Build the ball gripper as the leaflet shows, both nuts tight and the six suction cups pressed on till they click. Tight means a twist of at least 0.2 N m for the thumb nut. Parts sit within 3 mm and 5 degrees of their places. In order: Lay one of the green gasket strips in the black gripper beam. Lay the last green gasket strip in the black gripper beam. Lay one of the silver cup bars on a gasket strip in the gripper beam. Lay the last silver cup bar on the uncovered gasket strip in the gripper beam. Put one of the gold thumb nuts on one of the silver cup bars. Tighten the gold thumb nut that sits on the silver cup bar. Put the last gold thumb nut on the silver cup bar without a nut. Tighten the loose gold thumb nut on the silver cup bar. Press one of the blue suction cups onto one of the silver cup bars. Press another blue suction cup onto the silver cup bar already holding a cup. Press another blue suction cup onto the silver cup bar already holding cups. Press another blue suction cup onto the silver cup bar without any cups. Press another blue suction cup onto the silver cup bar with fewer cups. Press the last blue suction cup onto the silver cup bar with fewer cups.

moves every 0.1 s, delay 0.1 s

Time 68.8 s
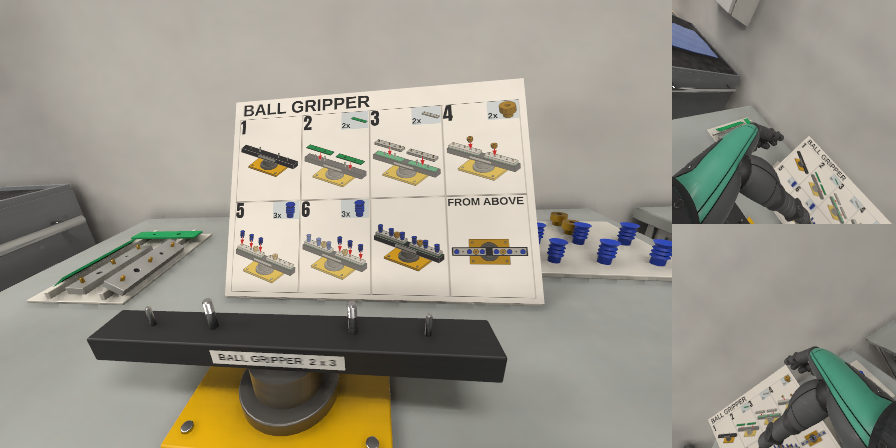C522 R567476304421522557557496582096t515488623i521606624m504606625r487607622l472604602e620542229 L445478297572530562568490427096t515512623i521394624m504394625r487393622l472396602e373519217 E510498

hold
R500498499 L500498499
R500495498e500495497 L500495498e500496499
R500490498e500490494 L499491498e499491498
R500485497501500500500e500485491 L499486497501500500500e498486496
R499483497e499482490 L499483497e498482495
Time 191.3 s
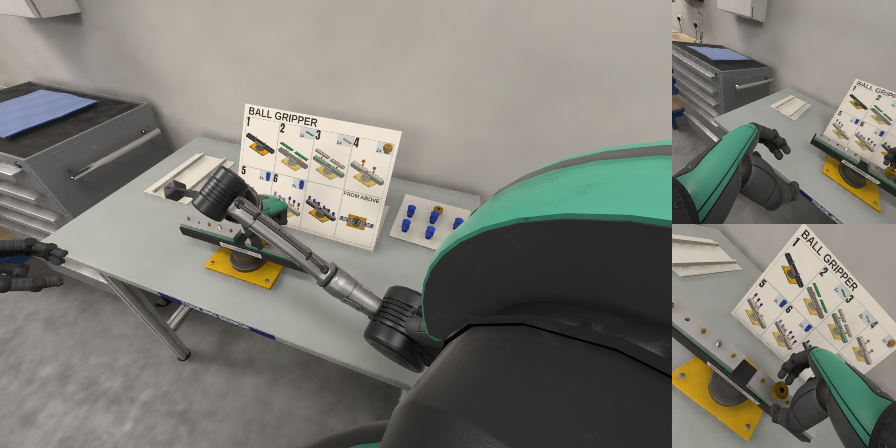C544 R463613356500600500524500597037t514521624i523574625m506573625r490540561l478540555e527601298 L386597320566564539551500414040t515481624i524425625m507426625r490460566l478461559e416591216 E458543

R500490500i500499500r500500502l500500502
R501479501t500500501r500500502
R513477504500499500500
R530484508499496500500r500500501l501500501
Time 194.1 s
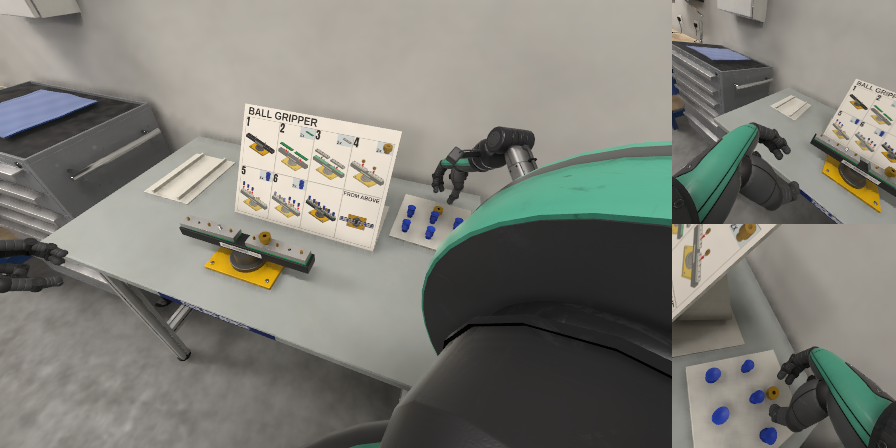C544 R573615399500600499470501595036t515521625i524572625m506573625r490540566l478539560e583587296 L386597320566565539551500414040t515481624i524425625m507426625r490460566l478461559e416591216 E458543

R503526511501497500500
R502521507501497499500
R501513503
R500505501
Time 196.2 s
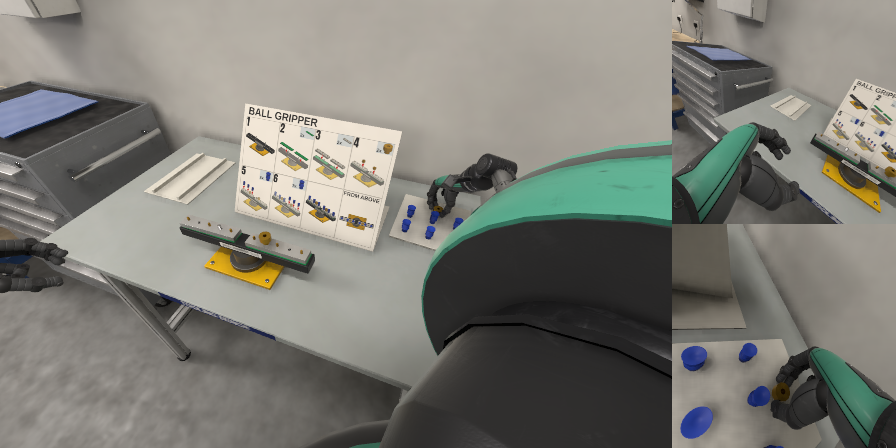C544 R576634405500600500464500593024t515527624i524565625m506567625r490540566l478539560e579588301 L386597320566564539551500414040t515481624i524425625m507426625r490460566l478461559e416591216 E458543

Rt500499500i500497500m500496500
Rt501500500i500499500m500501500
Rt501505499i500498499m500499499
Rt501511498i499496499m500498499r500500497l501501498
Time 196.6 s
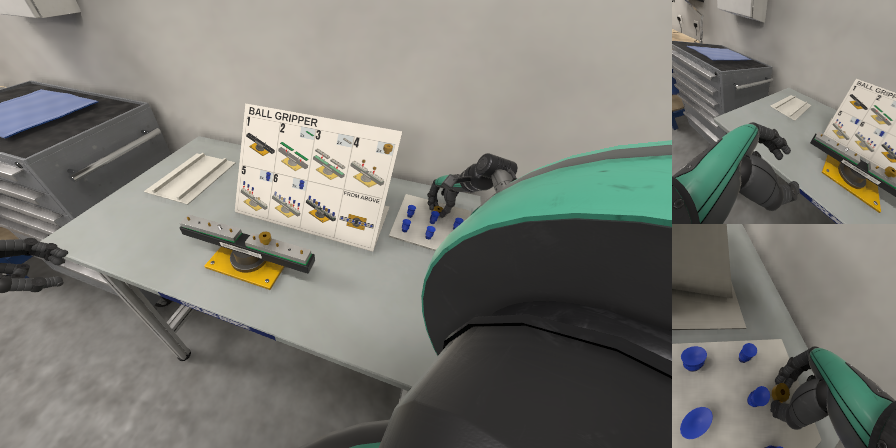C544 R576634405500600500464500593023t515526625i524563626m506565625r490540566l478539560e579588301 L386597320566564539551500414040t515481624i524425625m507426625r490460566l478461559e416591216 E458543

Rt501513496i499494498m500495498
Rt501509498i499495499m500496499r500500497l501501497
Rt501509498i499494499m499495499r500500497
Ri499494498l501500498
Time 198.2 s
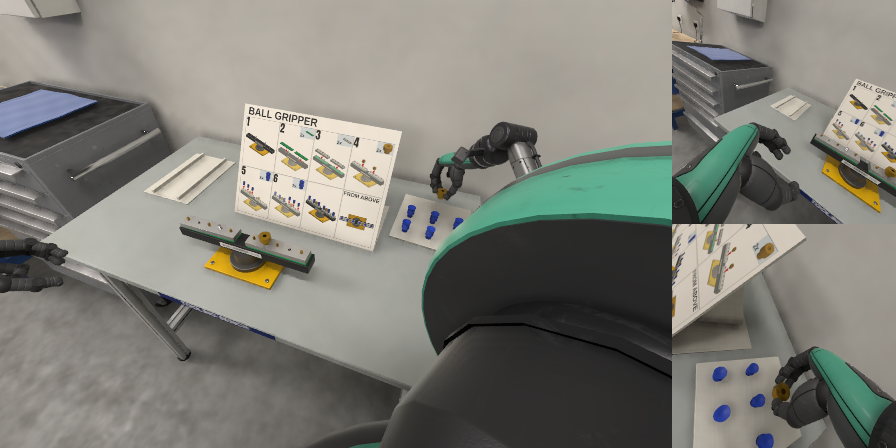C544 R569610396500600501458500591019t514529624i524563625m506564625r490543556l478542551e584587296 L386597320566564539551500414040t515481624i524425625m507426625r490460566l478461559e416591216 E458543

R466482458499493501500
R464487458499493501500
R461492459499493500500
R458495460499493501500
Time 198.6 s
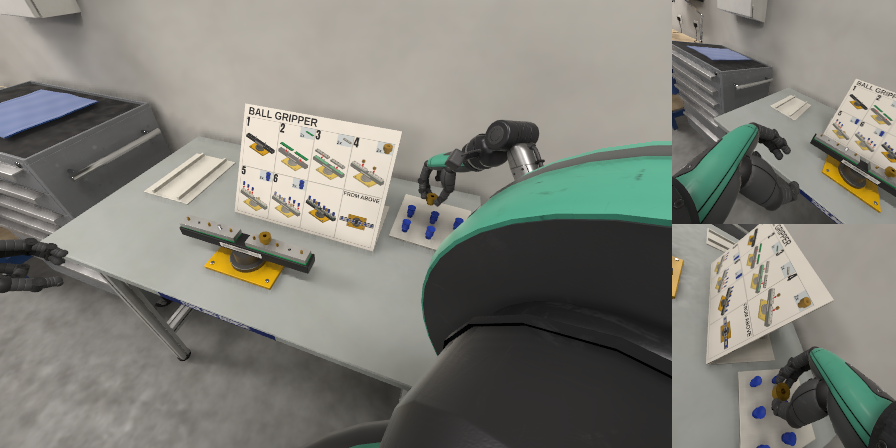C544 R556603379500600500449500586019t514529624i524563626m506564625r490543556l478542551e584591286 L386597320566564539551500414040t515481624i524425625m507426625r490460566l478461559e416591216 E458543

R456498462499493501500
R454500464499493501500
R452500467499493500500
R450500470499493500500
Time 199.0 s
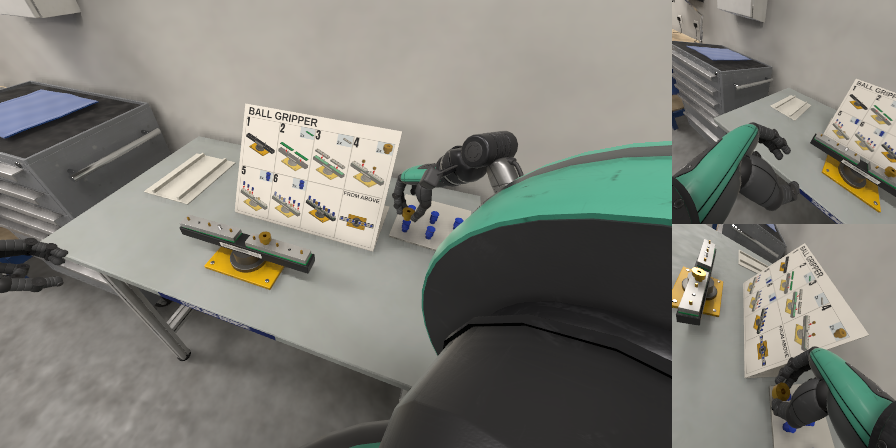C544 R538603364500600500441500581019t514529624i524563626m506564625r490543556l478542551e582594278 L386597320566565539551500414040t515481624i524425625m507426625r490460566l478461559e416591216 E458543

R449499474500494500500
R447499478500494501500
R445499482500493501500
R444499485499493501500
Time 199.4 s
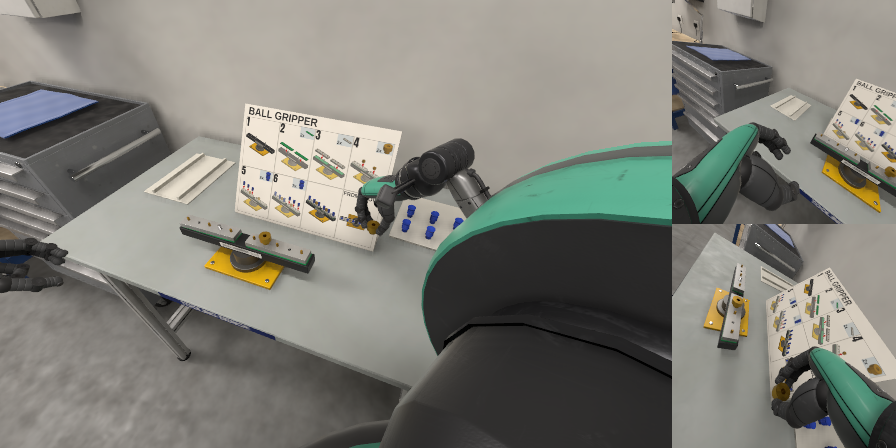C544 R520603355500600500436500577019t514529624i524563626m506564625r490543556l478542551e580596278 L386597320566565539551500414040t515481624i524425625m507426625r490460566l478461559e416591216 E458543

R443500489500493500500
R443500493500493500500
R442499498500493501500
R442499501500494501500
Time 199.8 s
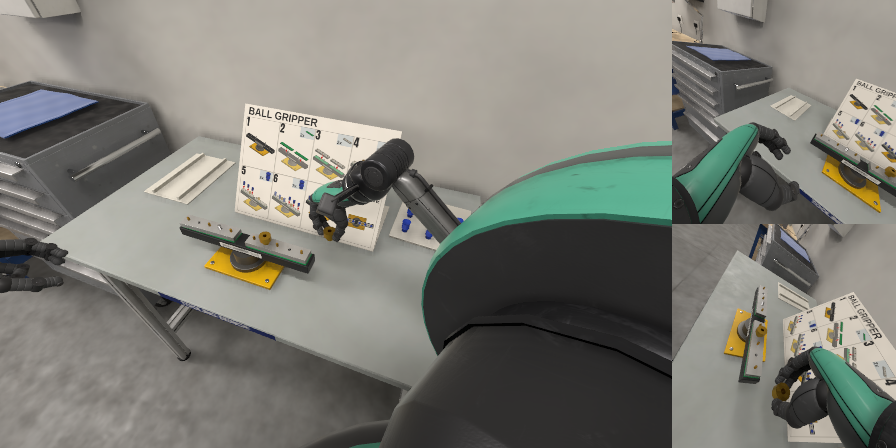C544 R495603350501600499428501569019t514529624i524563626m506564625r490543556l478542551e574596290 L386597320566565539551500414040t515481624i524425625m507426625r490460566l478461559e416591216 E458543

R442499504500494501500
R443499508500493501500
R443499511500493501500
R444499513500493501500
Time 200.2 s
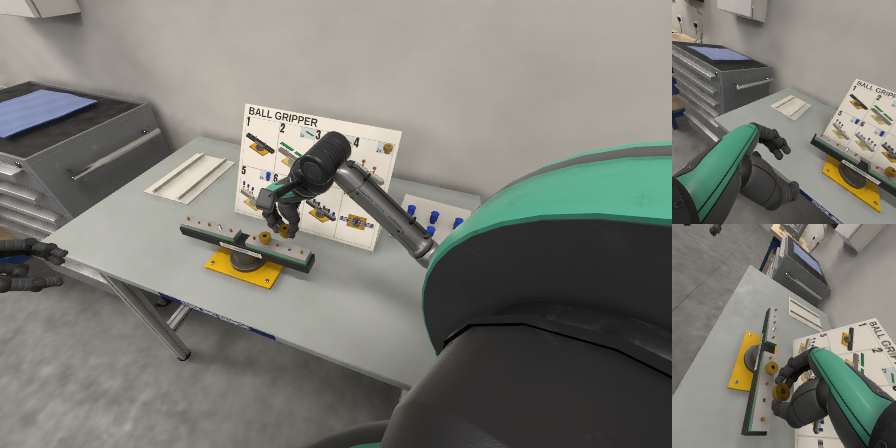C544 R472603352501600499422501562019t514529624i524563626m506564625r490543556l478542551e559596303 L386597320566565539551500414040t515481624i524425625m507426625r490460566l478461559e416591216 E458543

R445499516501494501500
R446500518501494501500
R450501519501494501500
R455503518500494501500
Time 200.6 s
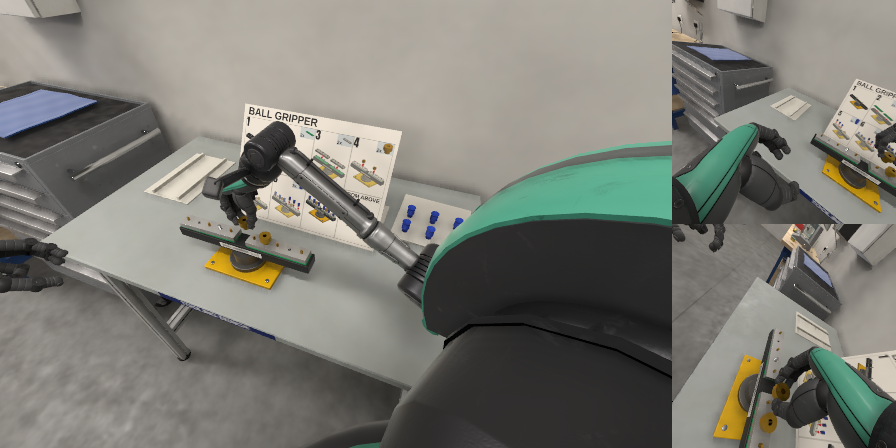C544 R451603358501600499417501556019t514529624i524563626m506564625r490543556l478542551e541593312 L386597320566565539551500414040t515481624i524425625m507426625r490460566l478461559e416591216 E458543

R463506516500495501500
R470509514500496501500
R479511511501497502500
R486512507501498502500
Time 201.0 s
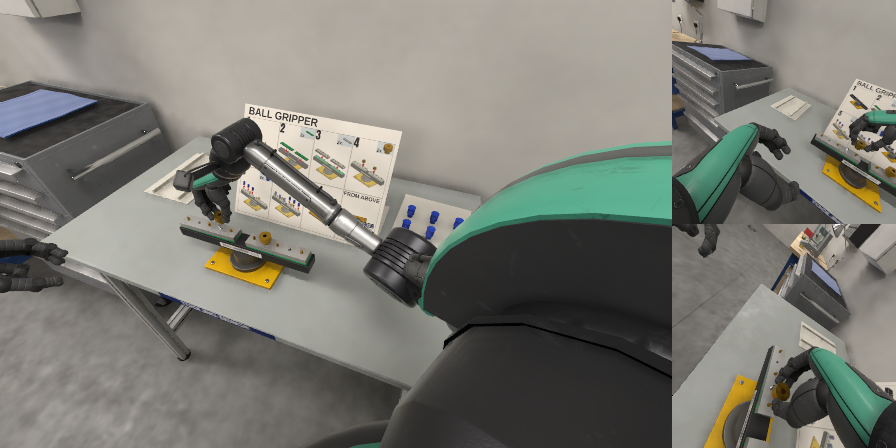C544 R437606364501600499413502550019t514529624i524563626m506564625r490543556l478542551e527588316 L386597320566565539551500414040t515481624i524425625m507426625r490460566l478461559e416591216 E458543

R493509504
R497503501500499500500
hold
hold
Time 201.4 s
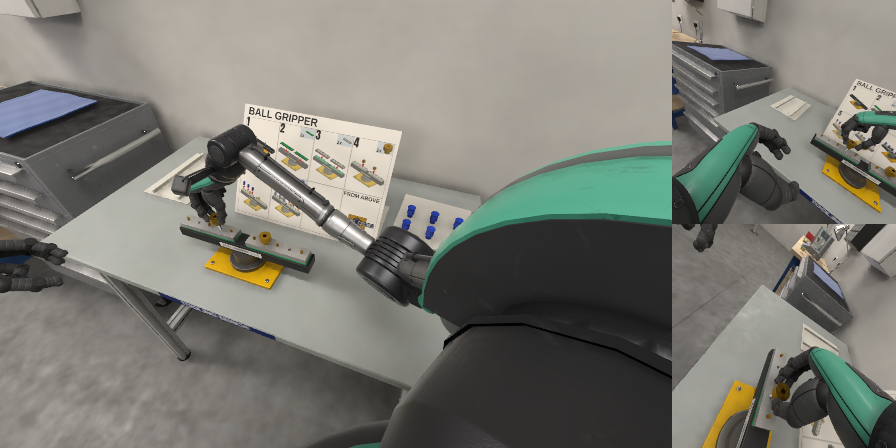C544 R434609366500600499413501548019t514529624i524563626m506564625r490543556l478542551e524587316 L386597320566565539551500414040t515481624i524425625m507426625r490460566l478461559e416591216 E458543

hold
R501501500501500501500
R502503500502500503500
R502505500
R501505500
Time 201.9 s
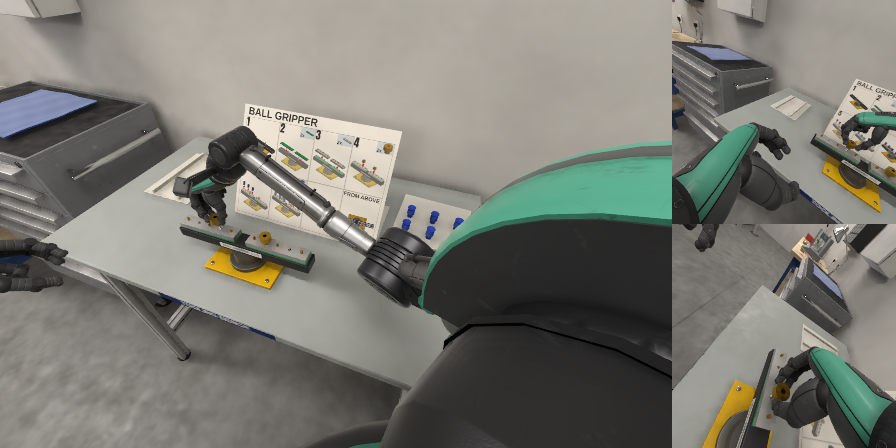C544 R434610366499600500412499548019t514529624i524563626m506564625r490543556l478542551e525588315 L386597320566564539551500414040t515481624i524425625m507426625r490460566l478461559e416591216 E458543

R500506500
R500506500
R500505500
hold
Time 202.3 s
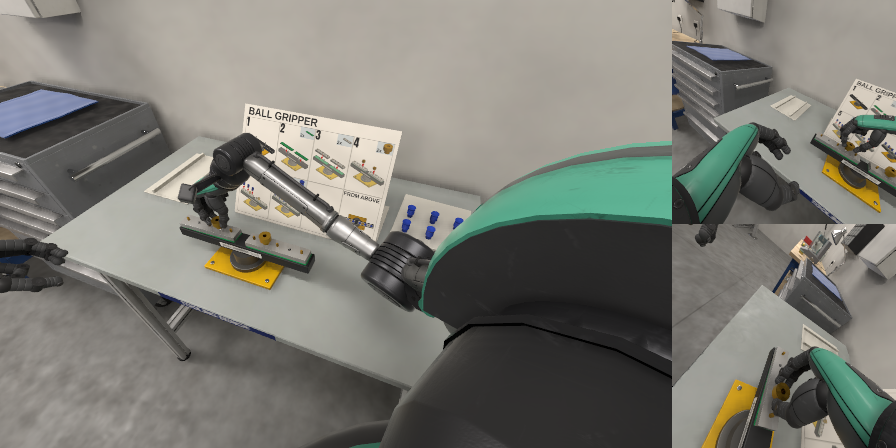C544 R434612366498600501413498548019t514529624i524563626m506564625r490543556l478542551e526589315 L386597320566564539551500414040t515481624i524425625m507426625r490460566l478461559e416591216 E458543

R500499500
hold
hold
hold
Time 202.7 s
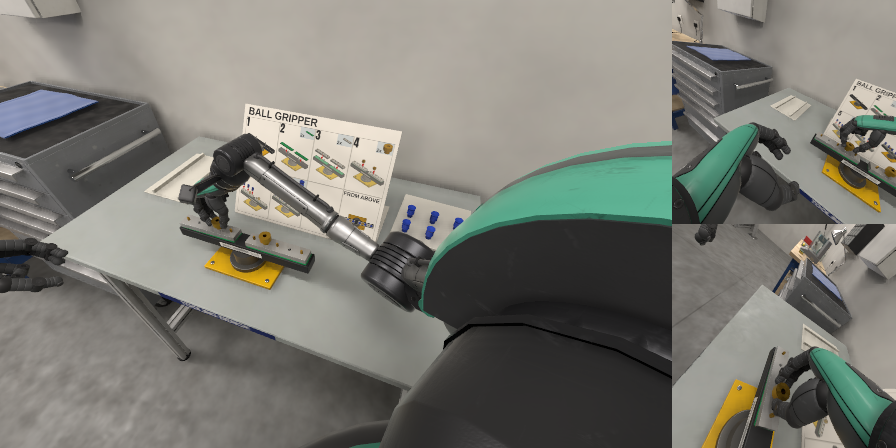C544 R434612366498600501413498548019t514529624i524563626m506564625r490543556l478542551e526589315 L386597320566564539551500414040t515481624i524425625m507426625r490460566l478461559e416591216 E458543

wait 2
R500500500500519500500
R500500499500537500500t500511498i499493498
R500500499500547500500
R500500499499548500500e478501489
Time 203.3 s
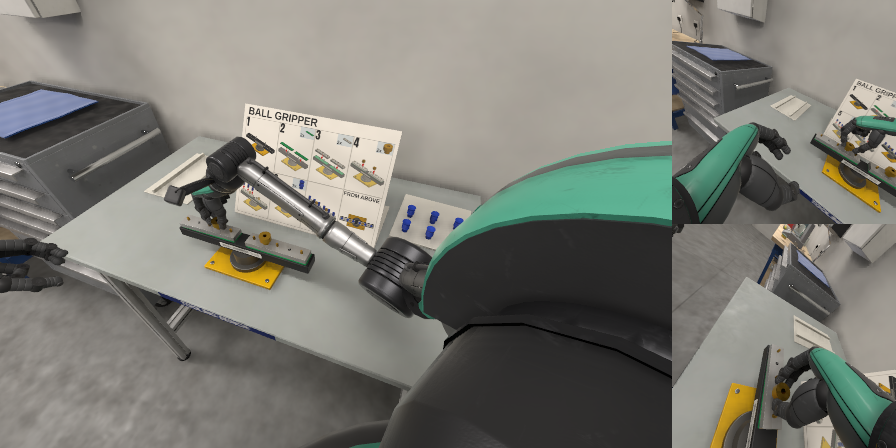C544 R434612366498600501426498567019t514529624i524563626m506564625r490543556l478542551e524591312 L386597320566565539551500414040t515481624i524425625m507426625r490460566l478461559e416591216 E458543

R500499499499549500500t503510497m500493497e478491501
R501499500500549499500e477483509
R502499500500549499500e470481506
R502498499500545499500
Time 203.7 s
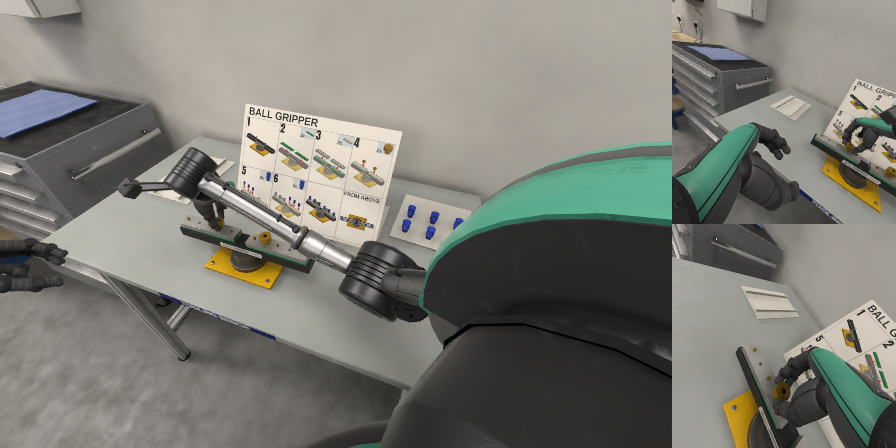C544 R434612366497600500483499599019t513530624i524563626m506565625r490543556l478542551e516589311 L386598320566564539551500414040t515481624i524425625m507426625r490460566l478461559e416591216 E458543

R501498498500530499500
hold
hold
hold
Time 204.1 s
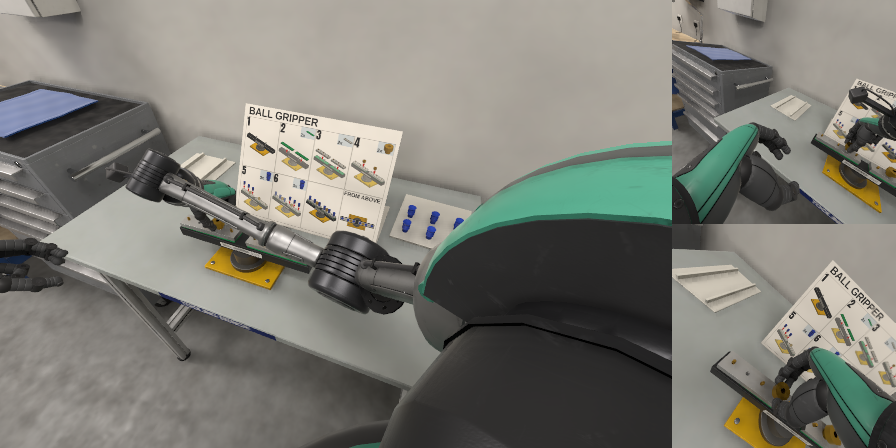C544 R434612366497600501526500596019t515530624i524563626m506565625r490543556l478542551e507584310 L386598320566564539551500414040t515481624i524425625m507426625r490460566l478461559e416591216 E458543

R501499499500500500500
hold
hold
hold
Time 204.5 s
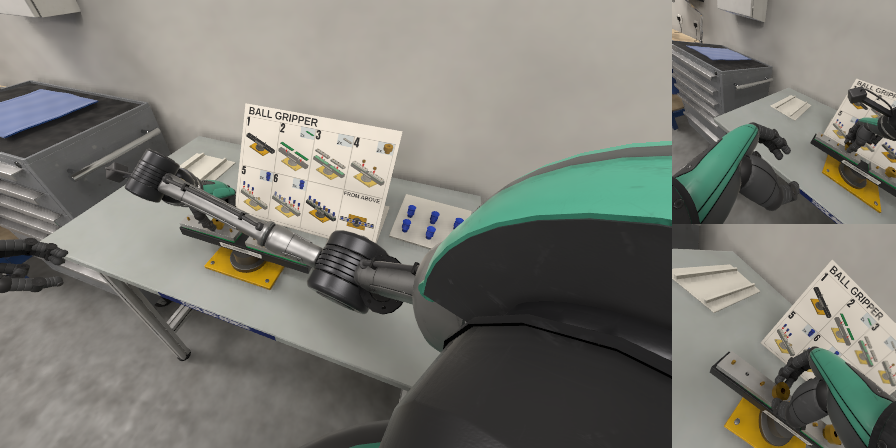C544 R434612366497600501527499596019t515530624i524563626m506565625r490543556l478542551e506584310 L386598320566564539551500414040t515481624i524425625m507426625r490460566l478461559e416591216 E458543

Rt500506499i499495499m500496499
R502499498t500501500i500499500m500499500
Rt500499500i500501500m500501500
R501499498499498500500t500499500i500501500m500501500
R501499499499492499500t500498500i499502500m500502500
R500499500500486499500t500497500i499502500m500502500
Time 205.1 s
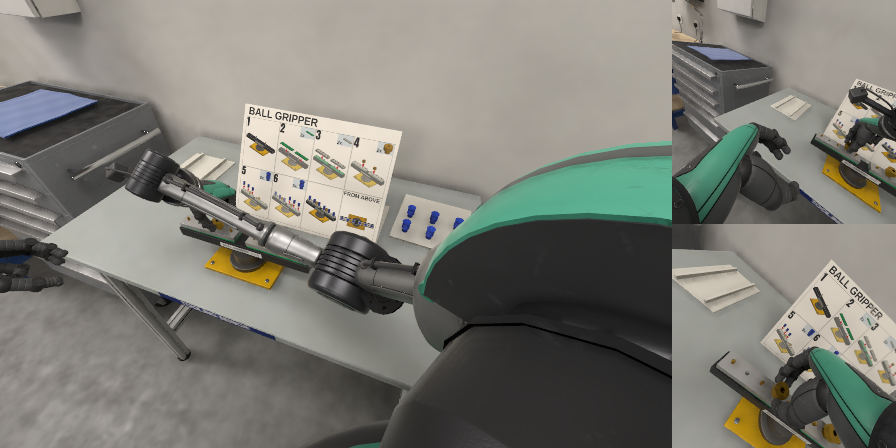C544 R434612366497600501526500597023t515529624i524565626m506567625r490543556l478542551e506584310 L386598320566564539551500414040t515481624i524425625m507426625r490460566l478461559e416591216 E458543

R500499501500482500500t500493500i499509499m500507499r500498502l500499502
R499499502500481500500t500488500i500514499m500512500r500499504l500499503e518502509
R500500502499481500500t500484500i500516499m500516500r500498507l501498505
R499500502499481500500t500486500i500512500m500513500l501499503
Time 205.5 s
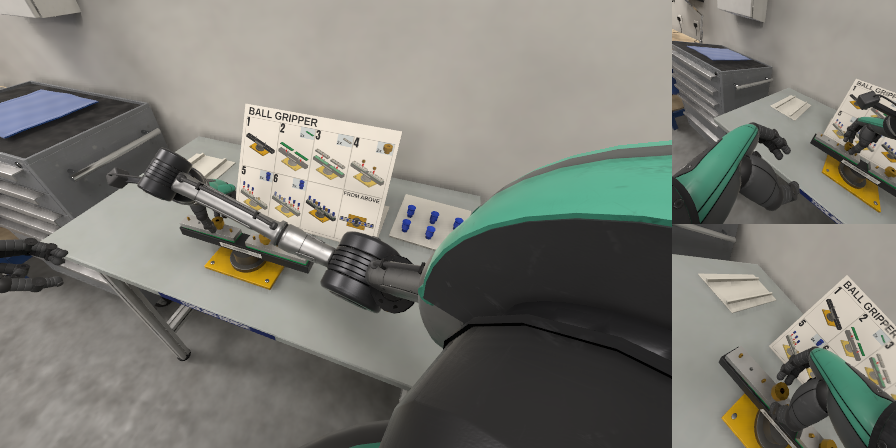C544 R434612366498600501504499600037t515522625i523574626m506574625r490542558l478541553e511586312 L386597320566564539551500414040t515481624i524425625m507426625r490460566l478461559e416591216 E458543

R499500501499481500500m500507500r500500504l501498504
R499499502500481500500r500500502
R499499502500481500500r500500502l501499503
R500499502500482500500r500500502
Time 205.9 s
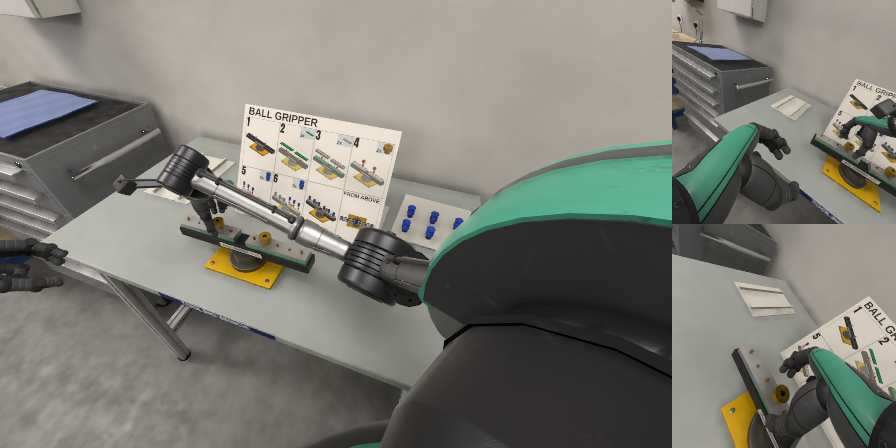C544 R433612367499600500477500597063t515508625i524586626m506586625r490541564l478539558e517586315 L386598320566564539551500414040t515481624i524425625m507426625r490460566l478461559e416591216 E458543

R499499501499482500500r500500502
R499499501499481500500
R499499501499481500500
R500499502500481500500
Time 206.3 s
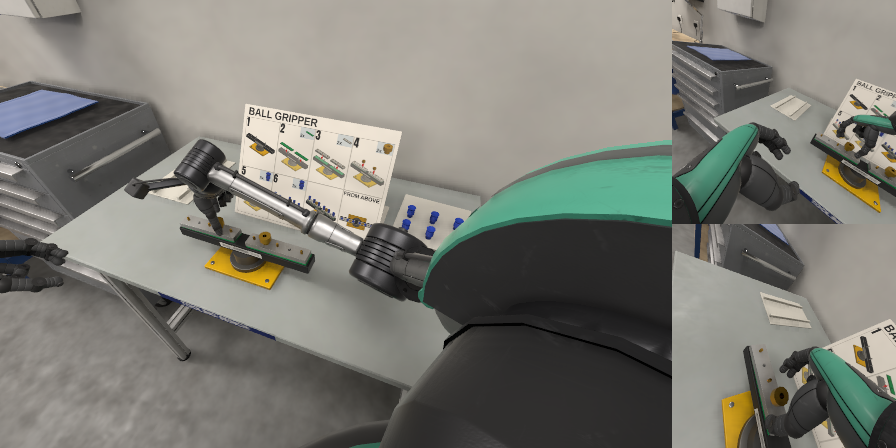C544 R433612367500600499456501590064t515508624i524586626m506586625r490541566l479539559e521586317 L386598320566564539551500414040t515481624i524425625m507426625r490460566l478461559e416591216 E458543

R499499502500482500500
R499500502500483500500
R499499501500489500500e506496506
hold
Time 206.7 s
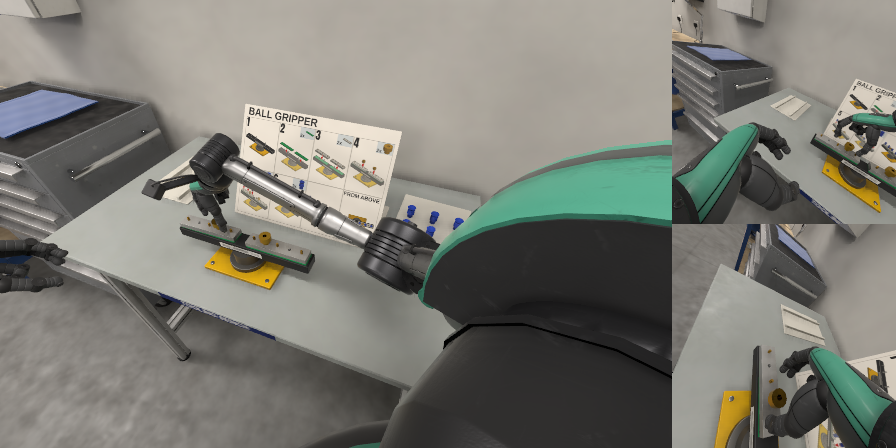C544 R432612368501600499432501574064t515508624i524586626m506586625r490541566l479539559e525585319 L386598320566564539551500414040t515481624i524425625m507426625r490460566l478461559e416591216 E458543

R500499500499499501500
hold
R501500500500500500500
R498501501
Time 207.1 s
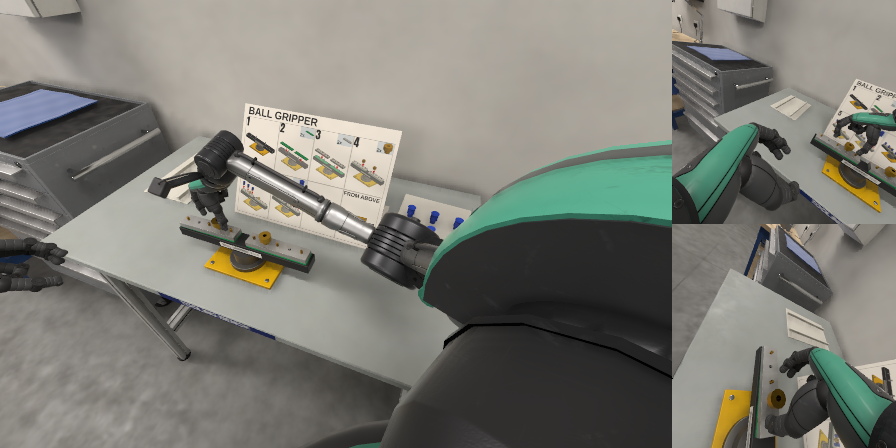C544 R432611368500600499429501570064t515508624i524586626m506586625r490541566l479539559e526584320 L386597320566564539551500414040t515481624i524425625m507426625r490460566l478461559e416591216 E458543

R494502505
R490502506
R489502504
R488501500
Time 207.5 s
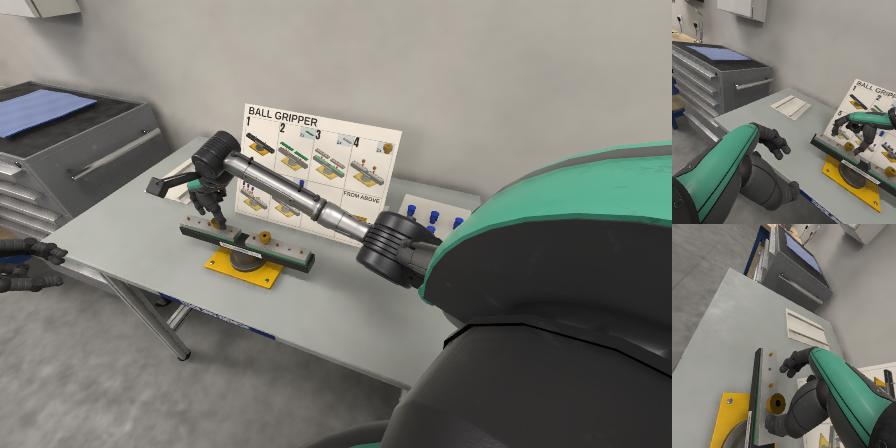C544 R431612370501600499429501571064t515508624i524586626m506586625r490541566l479539559e523583320 L386597320566565539551500414040t515481624i524425625m507426625r490460566l478461559e416591216 E458543

R488500501
R489499503t503505500
R490500507t503508501
R493500510t501510501
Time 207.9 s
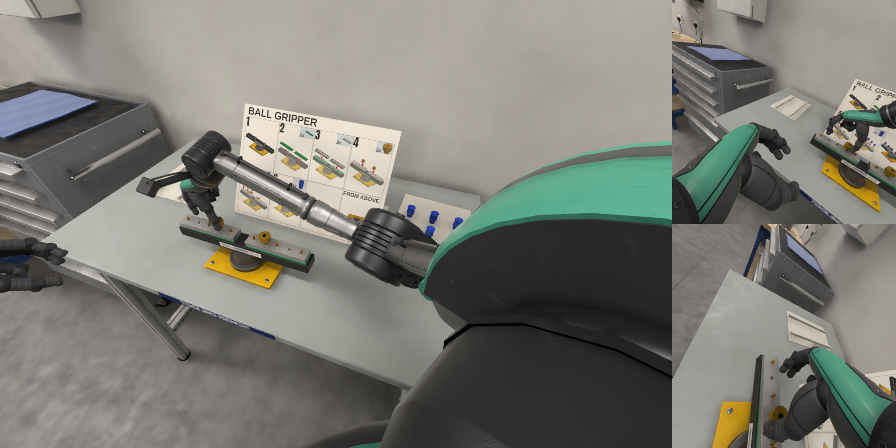C544 R426612370501600499429501571071t515501624i524586626m506586625r490541566l479539559e519581320 L386597320566565539551500414040t515481624i524425625m507426625r490460566l478461559e416591216 E458543

R497500512t499511501
R502500513t496511500
R507500513t493510500
R511500511t490508499
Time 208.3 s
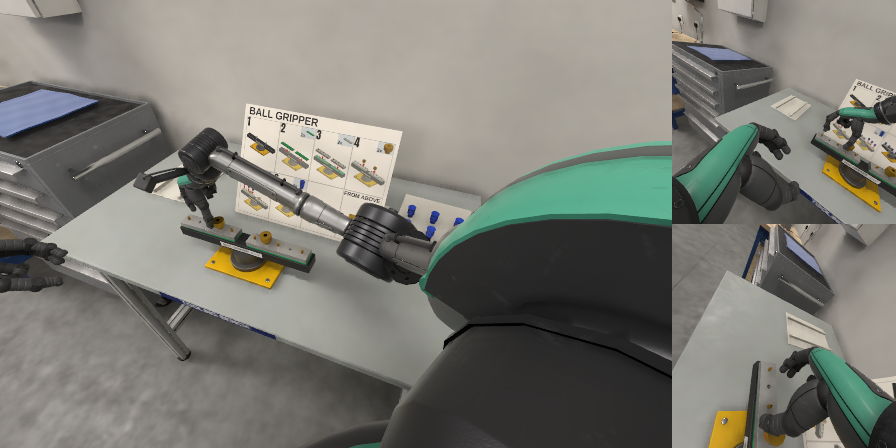C544 R424612374500600499429501571065t523506625i524586626m506586625r490541566l479539559e516579321 L386597320566564539551500414040t515481624i524425625m507426625r490460566l478461559e416591217 E458543

R514500509
R515501503t487497499
R515501498t489491500
R512501492t492488500
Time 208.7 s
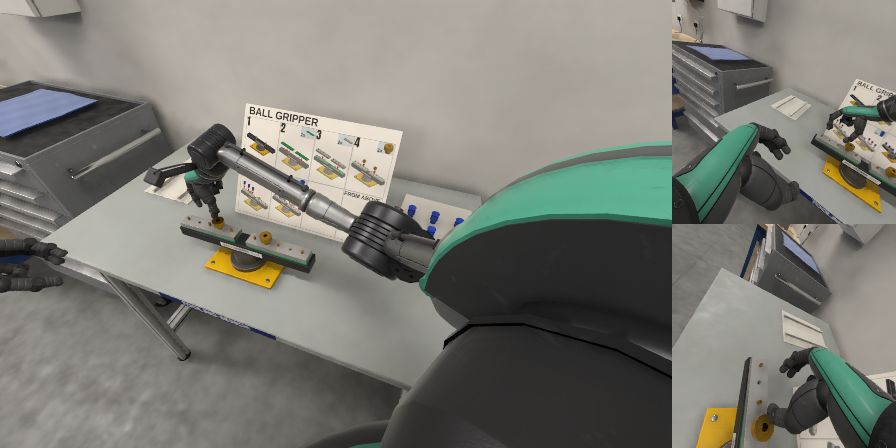C544 R428612376500600499430501571051t516521623i524586626m506586625r490541566l479539559e519579321 L386597320566564539551500414040t515481624i524425625m507426625r490460566l478461559e416591216 E458543

R507501489t497487500
R502500489t500490500
R498500489t503493500
R495500491t505498501
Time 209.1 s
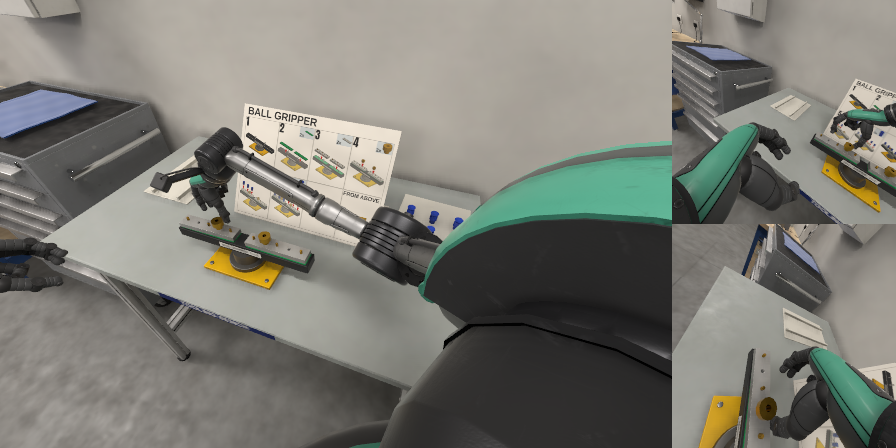C544 R431612373500600499429501571064t508507623i524586626m506586625r490541566l479539559e522582321 L386597320566564539551500414040t515481624i524425625m507426625r490460566l478461559e416591216 E458543

R492500493t505502501
R490500496t505504501
R489499500t505505501
R489498503t505506501
